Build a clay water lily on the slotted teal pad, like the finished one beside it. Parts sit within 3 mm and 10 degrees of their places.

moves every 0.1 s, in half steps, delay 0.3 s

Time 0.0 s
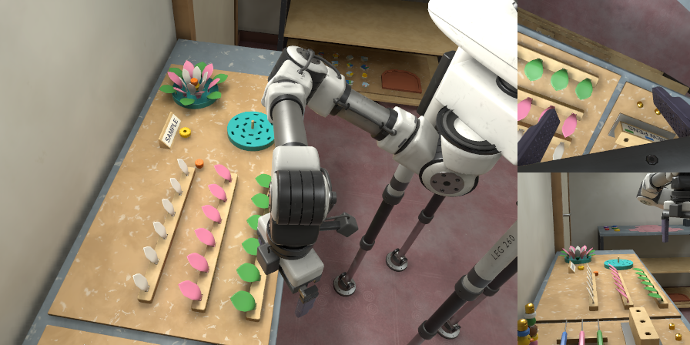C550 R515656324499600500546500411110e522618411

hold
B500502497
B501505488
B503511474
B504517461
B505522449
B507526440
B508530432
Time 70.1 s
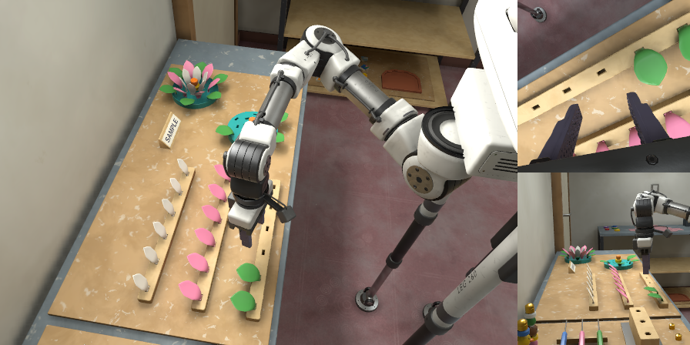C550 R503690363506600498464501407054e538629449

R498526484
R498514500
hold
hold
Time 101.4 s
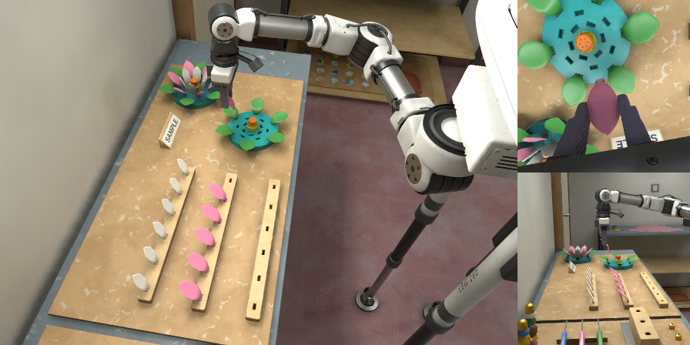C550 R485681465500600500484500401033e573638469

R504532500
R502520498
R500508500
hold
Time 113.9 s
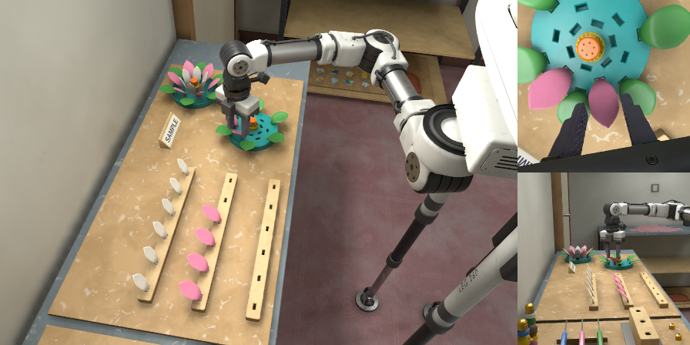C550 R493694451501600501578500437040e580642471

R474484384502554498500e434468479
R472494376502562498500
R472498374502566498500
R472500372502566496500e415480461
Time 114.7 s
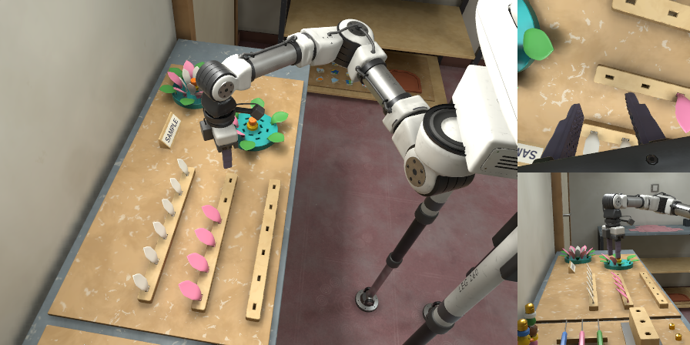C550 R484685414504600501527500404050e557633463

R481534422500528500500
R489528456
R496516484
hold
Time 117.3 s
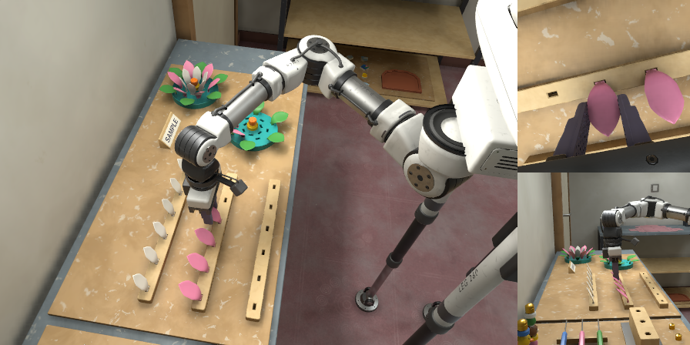C550 R479699384506600499484500401033e537636450

R500426500e506462494
R500450500
R500480500
hold
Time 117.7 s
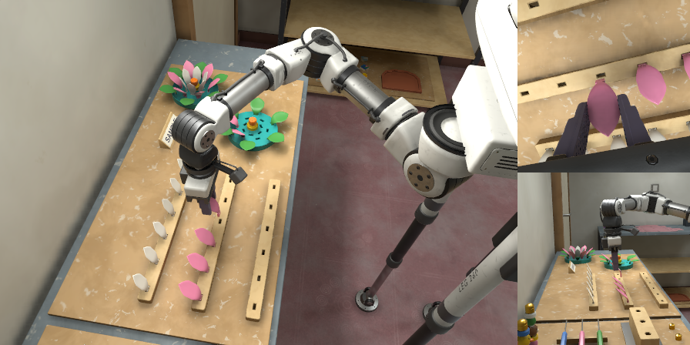C550 R478688384505600499484500401033e538630449

hold
R510486518500484500500
R521474540500464500500
R533474570498438502500
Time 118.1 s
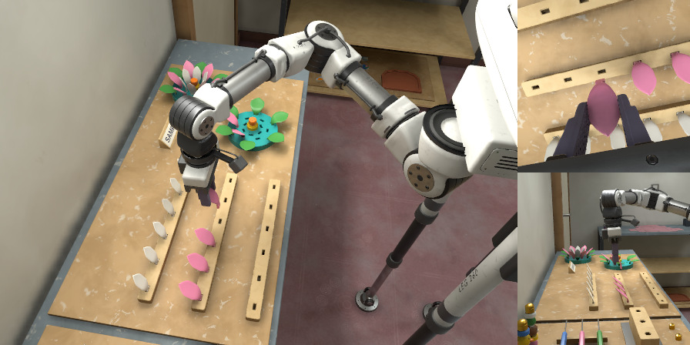C550 R478681384505600499484500401033e538627449

R545484589498418502500e571516553
R549492599498404502500e583522557
R547496599498396502500e589508549
R545500595498394500500e589502541
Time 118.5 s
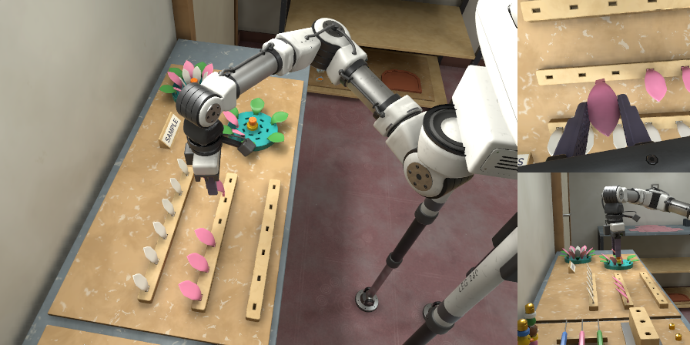C550 R482677391505600500507500400033e544627453

R545500593498394500500e589510537
R547500591498394502500e594502531
R547502593496394502500e596508527
R551504599498394500500e592524523
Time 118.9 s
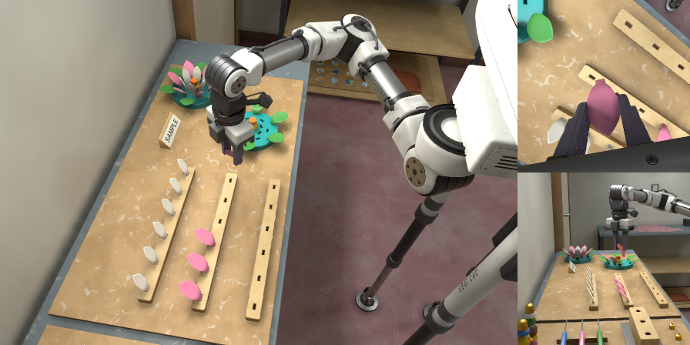C550 R492676412502600502570500429033e562630464

R551510601496400500500e588538519
R545524591498422500500e584516511
R537536571498448500500e568508505
R519546544500474500500e540514503
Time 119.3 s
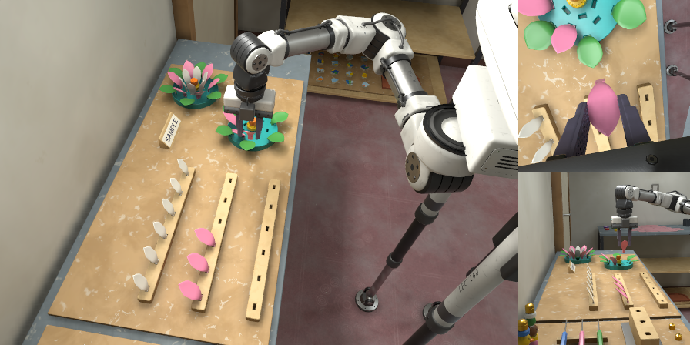C550 R501677431500600501600501495033e581633470

R504552524500490500500e512522502
R496550512
R496544506
R498534502
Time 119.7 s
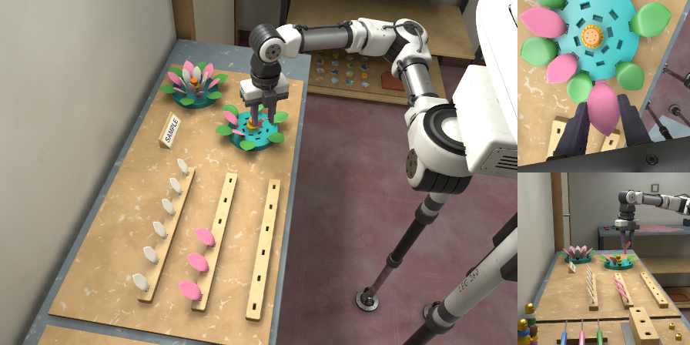C550 R509683446499600500594501535033e595637472

R500522500
R500510500
hold
hold
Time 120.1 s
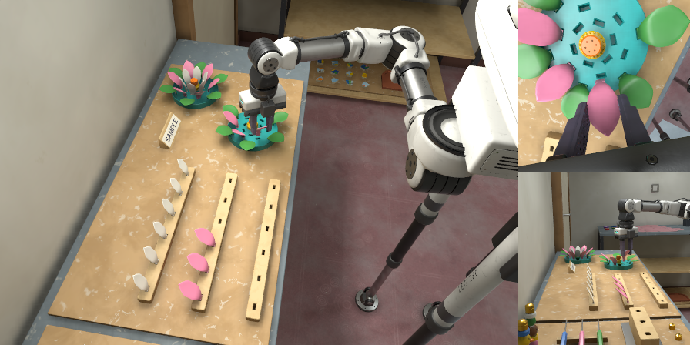C550 R508692448499600500593501536033e595642472

hold
R500500500
R502504502
R502508502
R500510502
R498510500
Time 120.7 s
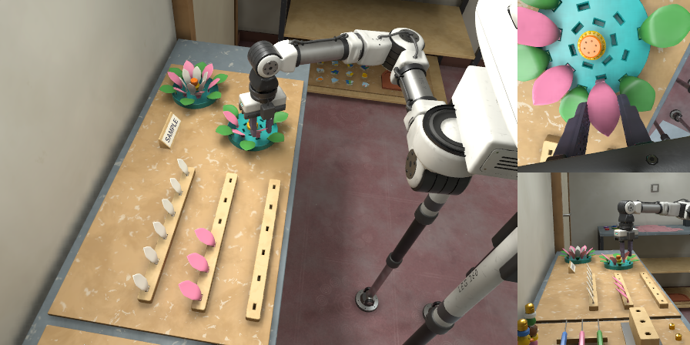C550 R508694448499600500593501536033e595642472

R500510500
R500510500
R500512500
R500512500
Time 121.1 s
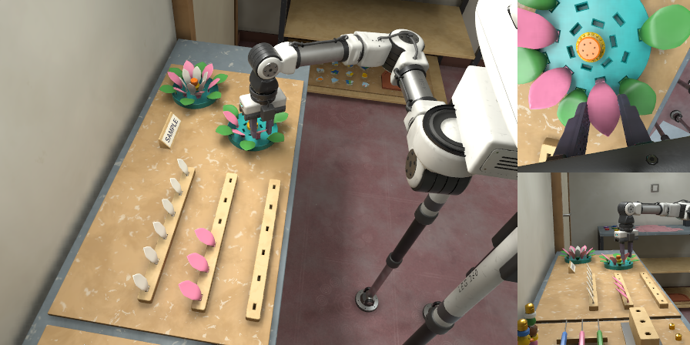C550 R508695449499600500593501536033e595644472

R500510502
R500506502
hold
hold
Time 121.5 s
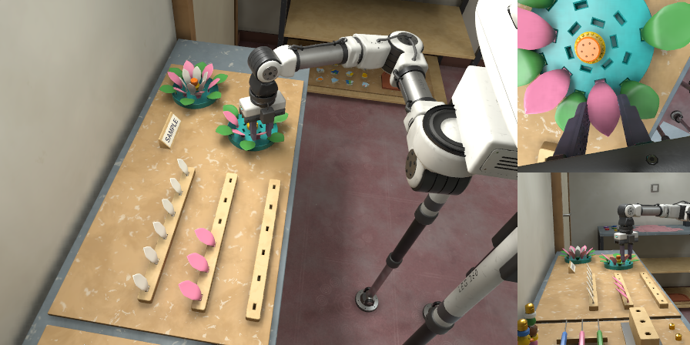C550 R508698449499600500593501536033e595645473

hold
R500500500502500500510
R500500500502500500507
hold
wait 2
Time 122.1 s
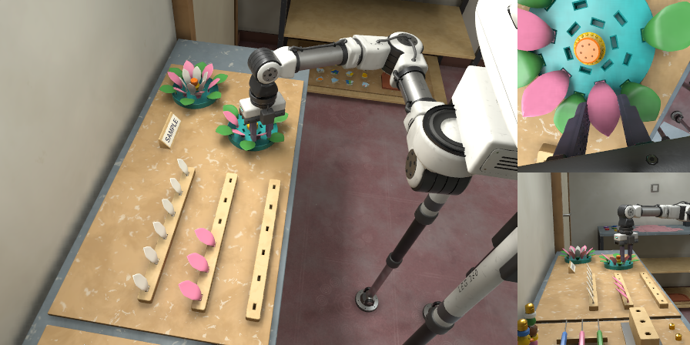C550 R508699449499600500593501536033e595645473

hold
hold
hold
hold
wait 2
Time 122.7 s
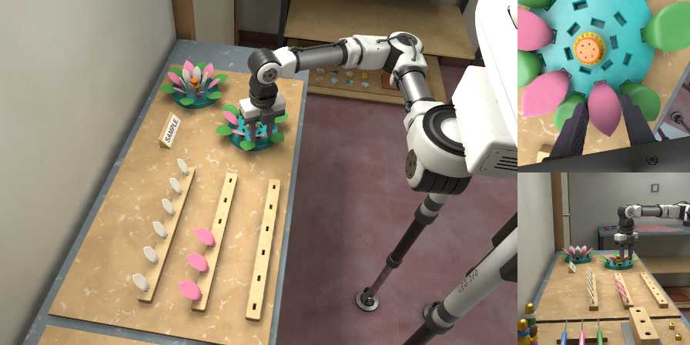C550 R508699449499600501593500536040e595645473

hold
R500488500
R500474500e502484500
R500462500e498474498
R498458496500504500500e496474498
R488456472500518500500e482474498
R475458446500536500510e458464495
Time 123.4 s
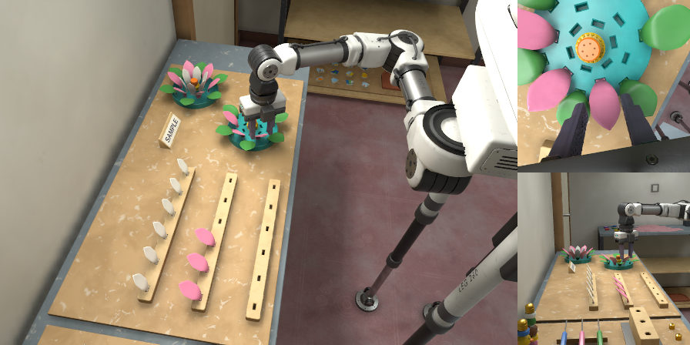C550 R508695449499600501593500536040e595644473

R465470418502556500500
R459484401502570500500
R454494391504582500500e408466481
R454498389504590498500e402462473
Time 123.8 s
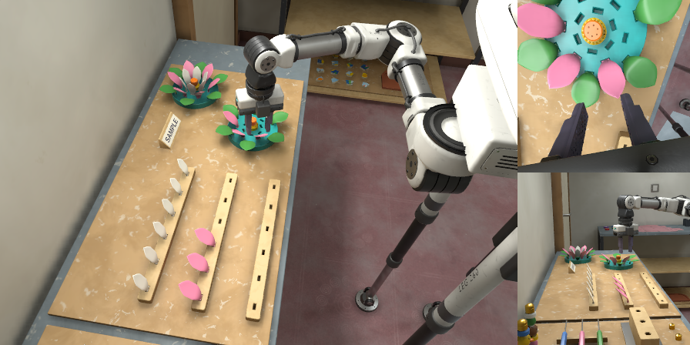C550 R505687441499600501598501520040e591638472

R454500391502596498500e399464465
R456500393502598500500e403466459
R454500393502598500500e403466451
R454500391502596500500e405466443
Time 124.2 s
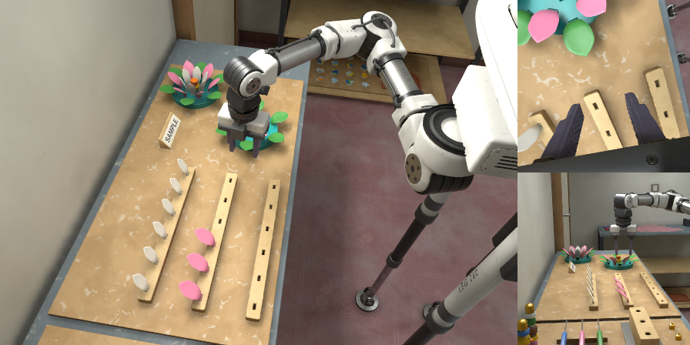C550 R496685419501600503593500462050e573630468

R454500389502594498500e407470437
R454500389502590498500e411476433
R454504391500582500500e417484431
R457510397500572500500e421508435
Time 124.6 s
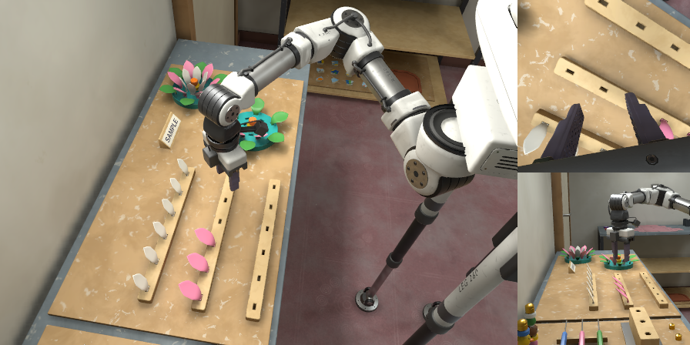C550 R487685397504600502548500412050e553623458

R465522412500554500500e431534449
R473534432500534500500
R485530462500516500500
R494516486
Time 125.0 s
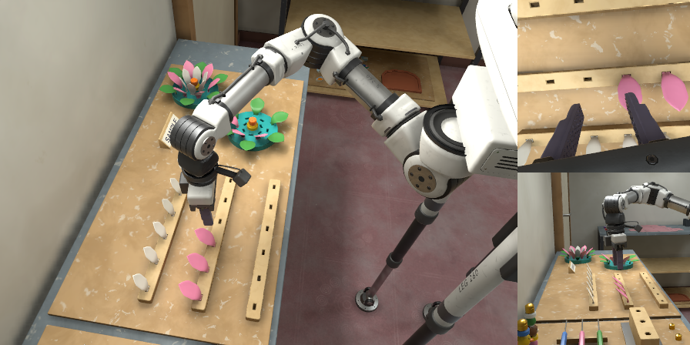C550 R478687375506600500495500400050e536620444

hold
hold
hold
hold
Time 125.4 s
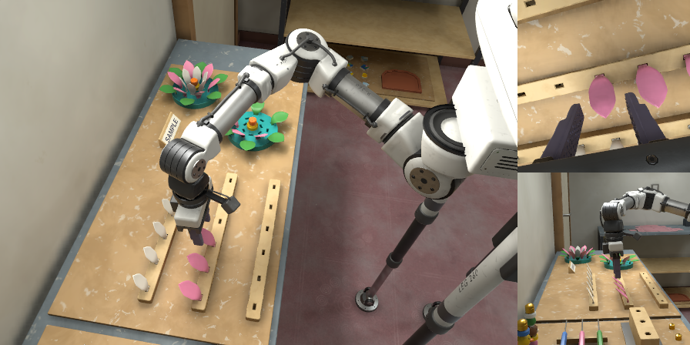C550 R475692368506600499484500401050e528625438

R502514502
R504530504
R504536502
R502532500
R502522500
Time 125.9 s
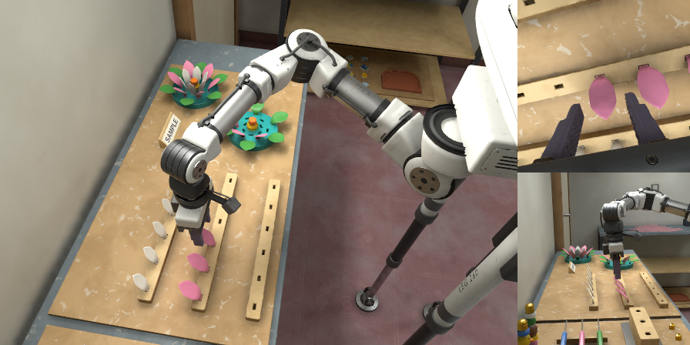C550 R476693368506600499484500401050e528626438

R500514500
hold
hold
hold
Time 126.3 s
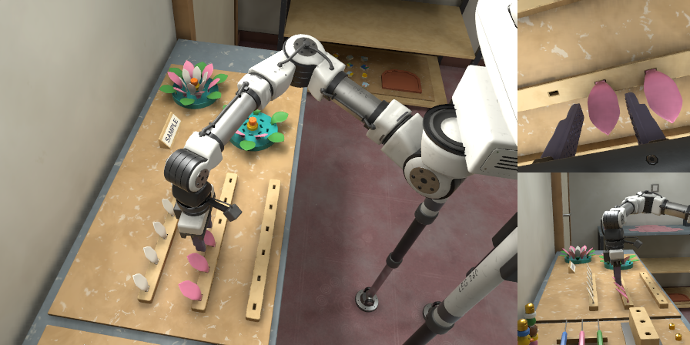C550 R476699368506600499484500401050e528630439

R500500500500502500481
hold
hold
hold
hold
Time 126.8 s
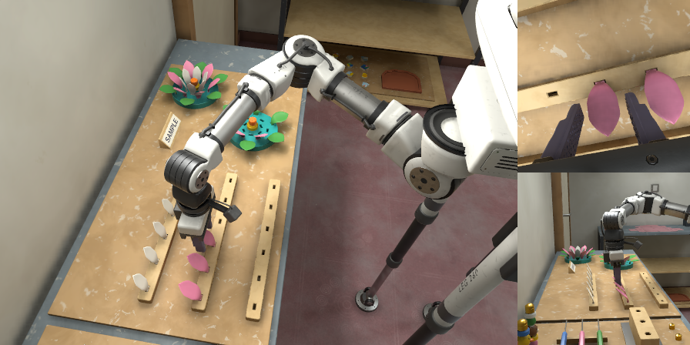C550 R476699368506600499484500401049e528630439

hold
R500500500500500500497
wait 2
R500490500
R500476500
R498456500e506474498
R498440500e510464498
R500426500e510462496
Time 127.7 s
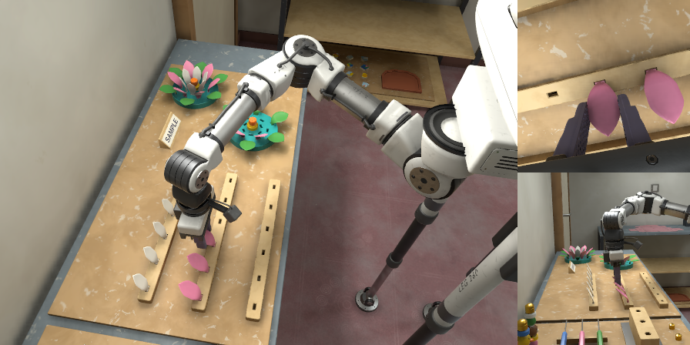C550 R476699368506600499483500401033e528630439

R500424500e510466496
R500450500e508476498
R500480500
R500498500500498500500
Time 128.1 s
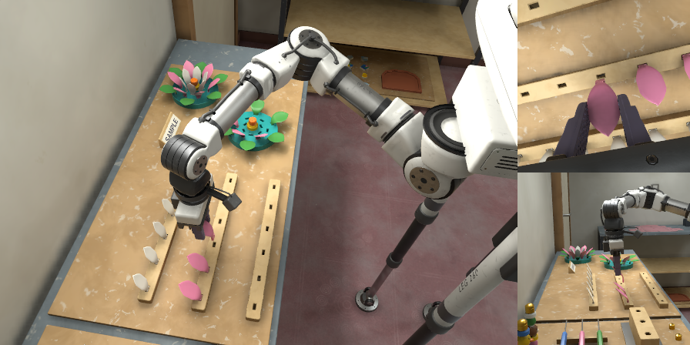C550 R476688368506600499484500401033e529624439

hold
hold
R508488518500486500500
R519476540500468500500
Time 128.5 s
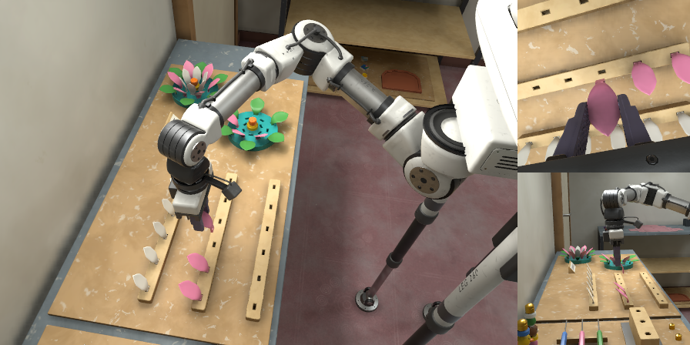C550 R476681368506600499484500401033e530620438

R533474570498444500500
R543482591498424500500e567512567
R549492603498408500500e579520573
R552496605498398502500e581530569
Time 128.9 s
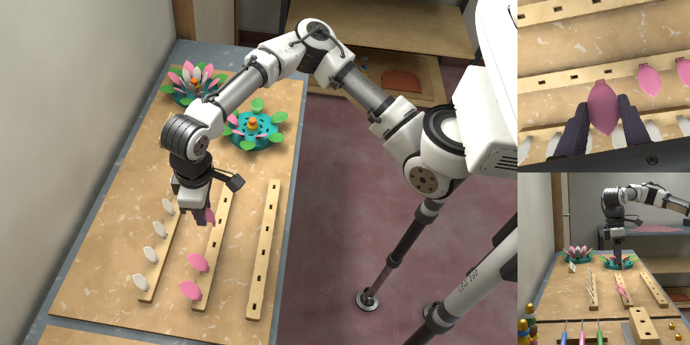C550 R478679372505600500495500400033e532620441

R549500599498394500500e581538565
R547502597500394500500e579540555
R545502591500394500500e583530547
R543500589498394500500e593506539
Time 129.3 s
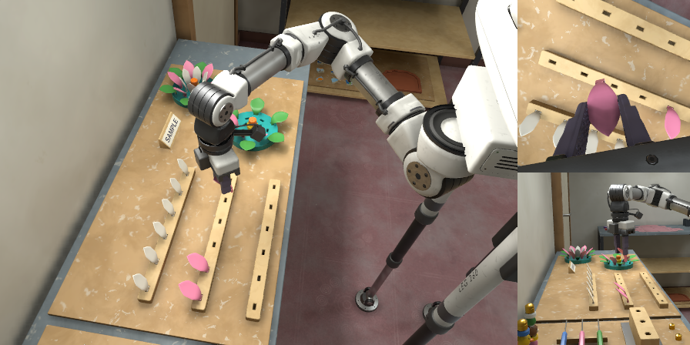C550 R487676392503600502553500415033e547625455

R543498589496394500500e592508533
R543500589498396500500e594510529
R543502589498394500500e592512523
R545500591498394498500e590518519
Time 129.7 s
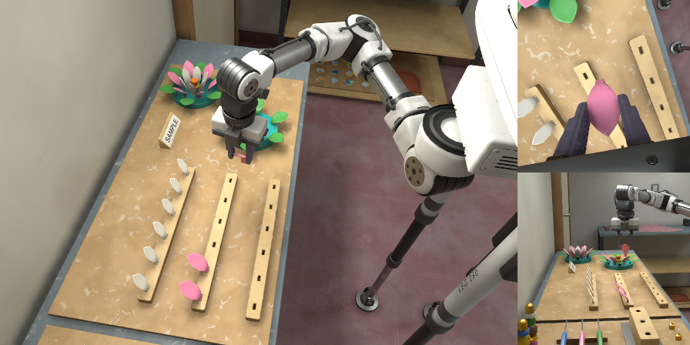C550 R496676411500600503596500474033e565630465

R549500595498394498500e584536515
R549500599498394498500e584536511
R552504605498398500500e592496499
R552510605498406500500e594478493
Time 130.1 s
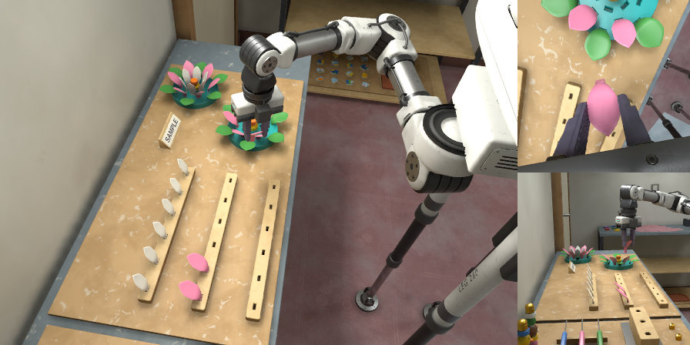C550 R505676430499600502589500546033e584633471

R547522591498428500500e576496493
R535536570500450500500e550524497
R515548540500474498500e524532502
R498550516e498524502
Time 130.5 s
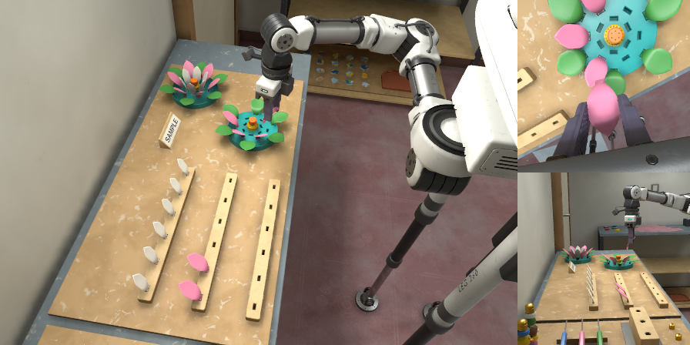C550 R516677451498600500538500592033e603635471

R490550502e494524504
R492546500e494520502
R494534500
R498524500
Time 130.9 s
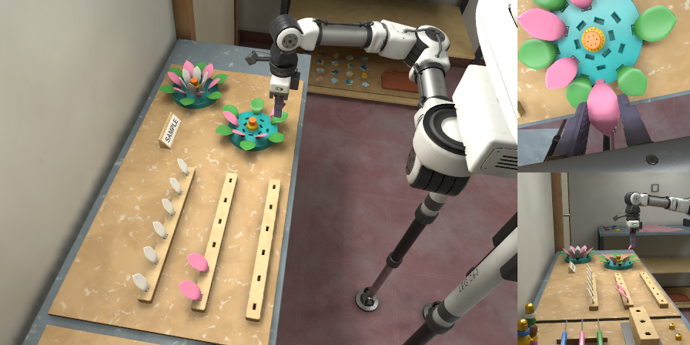C550 R520686461499600499516501599033e609640471

hold
hold
hold
R500502500
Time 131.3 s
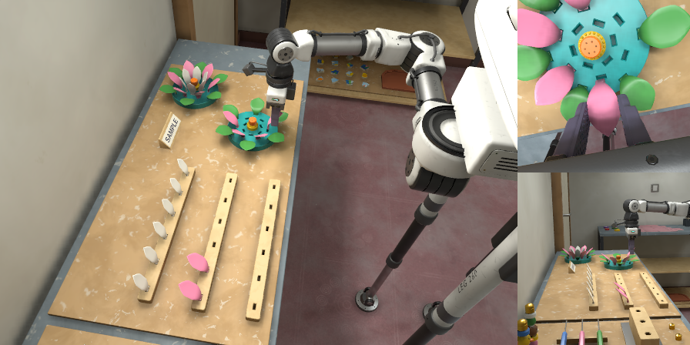C550 R518693461499600500516500599033e608644472

R500506502502500502500
R500508502
R500508502
R500510500
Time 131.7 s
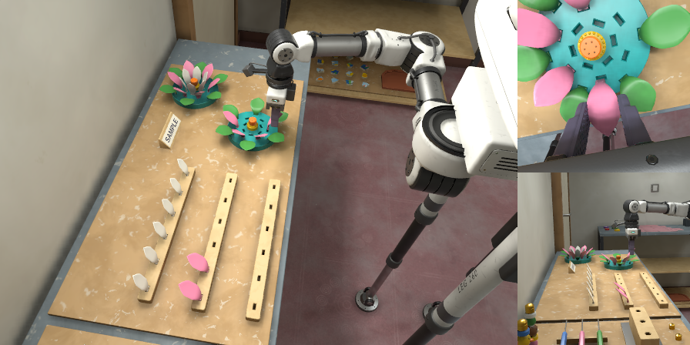C550 R519694461499600500516500599033e608644472

R500510500
R500510500
R500512500
R498512500
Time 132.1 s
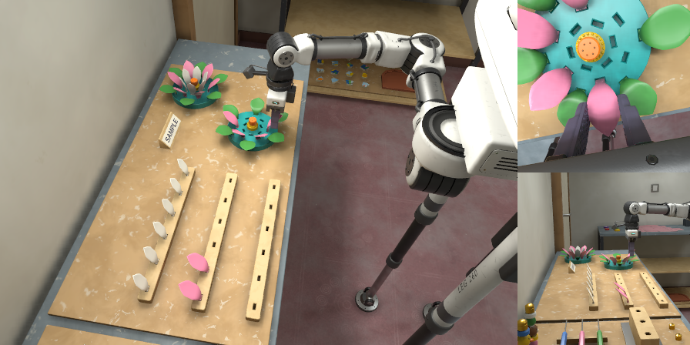C550 R518696461499600500516500599033e608645472

R498510500
hold
R500504500
hold
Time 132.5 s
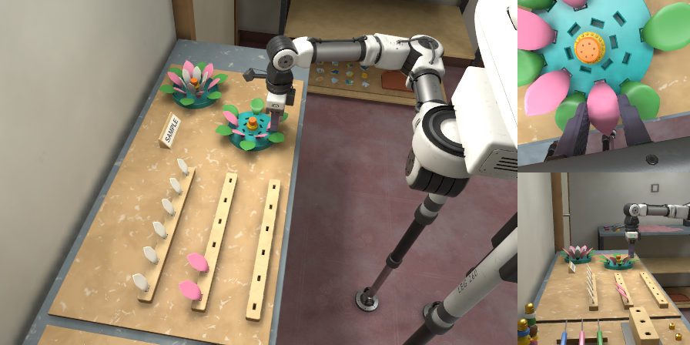C550 R518698461498600501516500599033e608646472

hold
hold
R500500500500500500507
hold
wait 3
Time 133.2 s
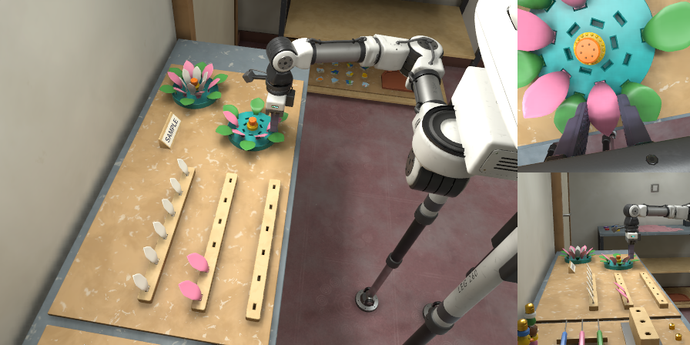C550 R518699461498600501516500599033e608647472

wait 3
R500488500
R500474500
R500462500
R498456496500504500500e498476500
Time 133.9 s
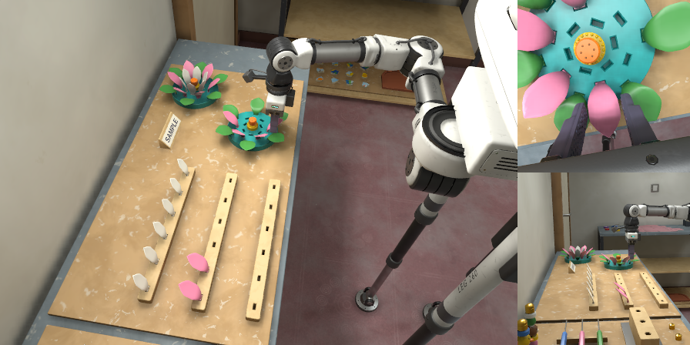C550 R518699461499600500516500599040e608647472

R488454470500522500500e482466500
R473456440500544500510e462458501
R459472409502564500500e444464503
R452482391502580500500e422462499
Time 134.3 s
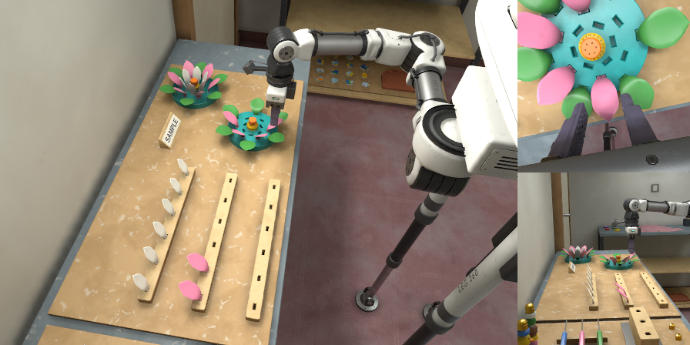C550 R518690460498600500519500598040e608644472

R450494383502594502500e412464495
R450500383502602502500e406462489
R450500385502606502500e400458481
R452500389502606500500e396454473
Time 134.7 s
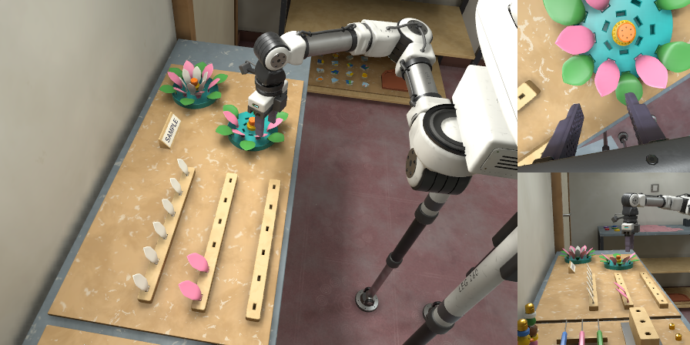C550 R510685441498600502562500579050e597636472

R454500391502608500500e395456465
R454500393502608500500e397458457
R454500393502608500500e397470451
R454498393502608500500e395496451
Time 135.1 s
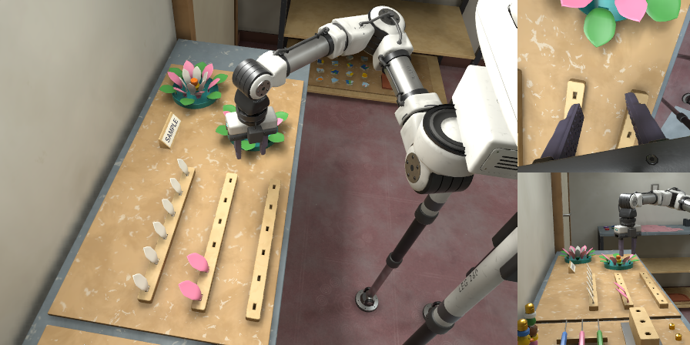C550 R500685418500600504599500517050e577627468

R452498391502608500500
R452500389502608500500
R450500385502606502500e401506429
R450502381502602502500
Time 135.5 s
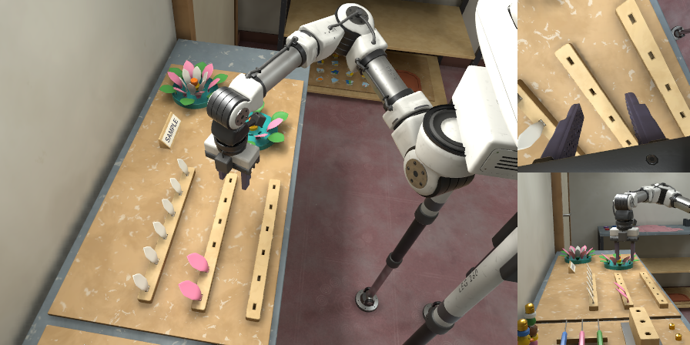C550 R491685395503600504583500444050e555621458

R450506381502592500500
R452510385502582500500e425492409
R459522403500562500500e441500423
R467532426498542502500
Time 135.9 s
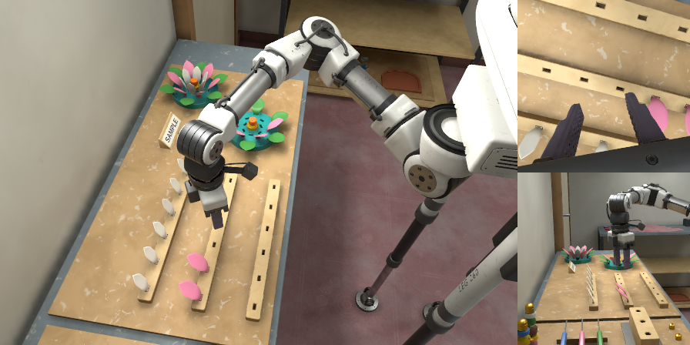C550 R481685371505600502525500403050e535622444

R481528460498522502500
R494516486
R500506500
R500502502500500500500
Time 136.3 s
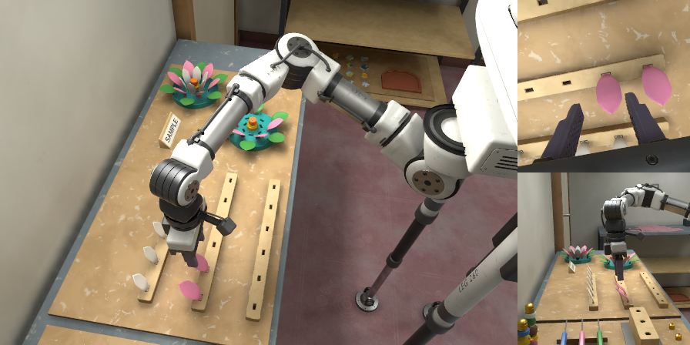C550 R473690353506600499485500401050e522622428

hold
R500500500
R500502500
R502516502
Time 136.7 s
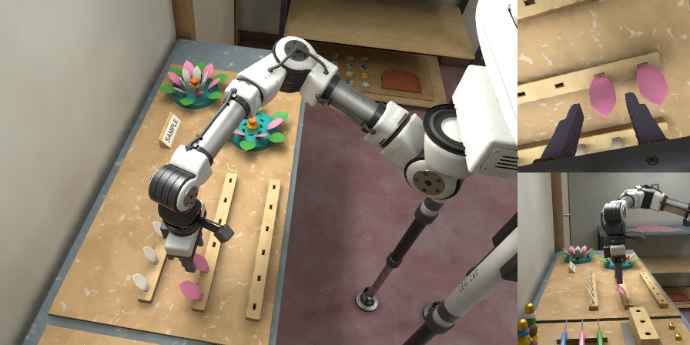C550 R473692352506600499484500401050e521623426

R504530502
R504534502
R502530500
R502520500
R500512500
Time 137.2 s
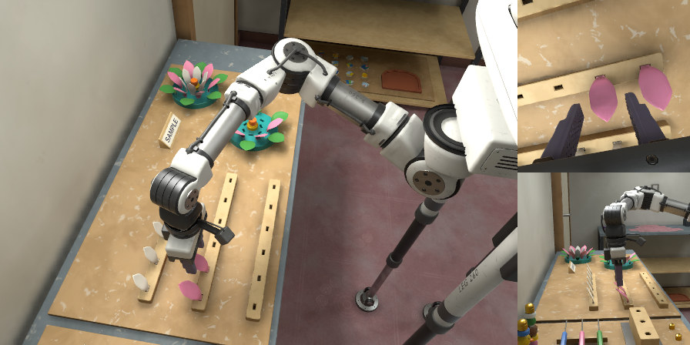C550 R473694352506600499484500401050e520625427

R500506500e500496498
hold
hold
R500500500500500500481
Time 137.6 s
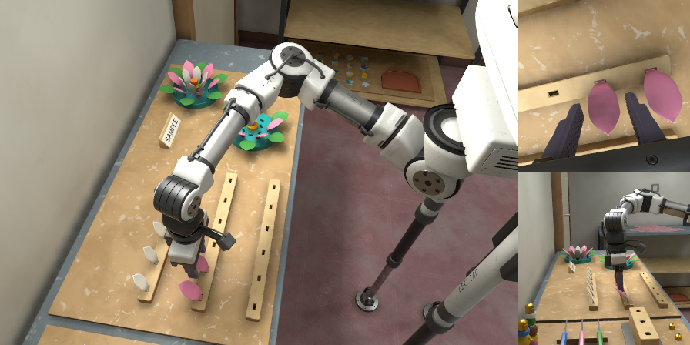C550 R474699352506600499484500401050e520627427

hold
hold
hold
hold
R500500500500500500496
